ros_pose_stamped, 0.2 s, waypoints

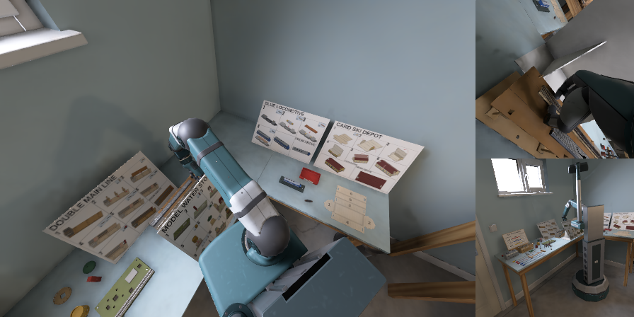R 509 71 78, -11 23 -97, -89 -46 -1, 9, tips 18 30 106, 18 63 108, 6 45 63. Base. Camera 4 132 858, 53 -34 -78, -54 -84 0
pose: {position: {x: 0.5089, y: 0.0707, z: 0.0782}, orientation: {x: -0.849, y: 0.514, z: 0.107, w: 0.068}}
gripper: {position: 0.0088}
thumb: {thumb_x: 0.0177, thumb_y: 0.0304, thumb_z: 0.1063}
index: {index_x: 0.0178, index_y: 0.0631, index_z: 0.1079}
middle: {middle_x: 0.0065, middle_y: 0.0452, middle_z: 0.0634}
base: {forward: 0.0000, left: 0.0000, turn_left: 0.000}

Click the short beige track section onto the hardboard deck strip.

pose: {position: {x: 0.5093, y: 0.0706, z: 0.0777}, orientation: {x: -0.848, y: 0.514, z: 0.107, w: 0.068}}
gripper: {position: 0.0122}
thumb: {thumb_x: 0.0177, thumb_y: 0.0269, thumb_z: 0.1068}
index: {index_x: 0.0179, index_y: 0.0662, index_z: 0.1079}
middle: {middle_x: 0.0065, middle_y: 0.0453, middle_z: 0.0634}
base: {forward: 0.0000, left: 0.0000, turn_left: 0.001}
